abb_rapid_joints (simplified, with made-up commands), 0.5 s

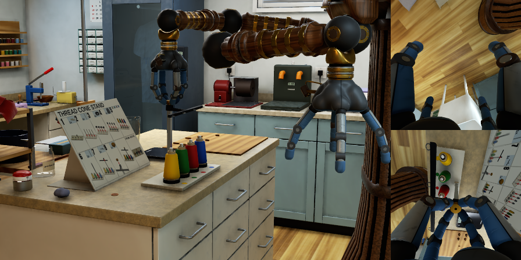R joints 7 97 -93 79 -82 89 -58, 700 127 1146, 0 0 -100, 63 -77 0, 23, tips 0 -22 178, 22 -1 179, 1 21 178, -21 0 179. L joints 27 84 86 119 -87 -97 -56, 150 747 1098, 0 0 -100, 0 -100 0, 195, tips 0 110 179, 110 0 179, 0 -110 179, -110 0 179. Torso joints 404. Base. Camera 248 2052 1376, 18 -97 -17, -98 -18 0
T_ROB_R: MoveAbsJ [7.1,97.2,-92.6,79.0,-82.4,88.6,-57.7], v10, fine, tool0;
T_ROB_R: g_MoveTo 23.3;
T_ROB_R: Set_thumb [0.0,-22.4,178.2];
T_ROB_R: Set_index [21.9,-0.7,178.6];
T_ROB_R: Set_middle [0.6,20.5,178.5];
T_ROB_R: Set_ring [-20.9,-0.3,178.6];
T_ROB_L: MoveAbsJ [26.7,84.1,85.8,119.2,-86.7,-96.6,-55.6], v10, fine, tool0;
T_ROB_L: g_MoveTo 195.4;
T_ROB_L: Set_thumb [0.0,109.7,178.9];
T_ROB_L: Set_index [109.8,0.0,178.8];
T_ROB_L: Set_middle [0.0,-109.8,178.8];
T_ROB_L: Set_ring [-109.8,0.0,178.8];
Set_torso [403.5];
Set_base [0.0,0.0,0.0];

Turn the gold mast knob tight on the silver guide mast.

T_ROB_R: MoveAbsJ [7.1,98.7,-94.7,79.4,-80.9,86.9,-3.7], v20, fine, tool0;
T_ROB_R: g_MoveTo 8.4;
T_ROB_R: Set_thumb [0.0,-14.0,174.0];
T_ROB_R: Set_index [8.7,-0.1,172.2];
T_ROB_R: Set_middle [0.2,7.8,171.6];
T_ROB_R: Set_ring [-7.3,-0.2,171.4];
T_ROB_L: MoveAbsJ [26.7,84.0,85.8,119.2,-86.6,-96.6,-55.6], v10, fine, tool0;
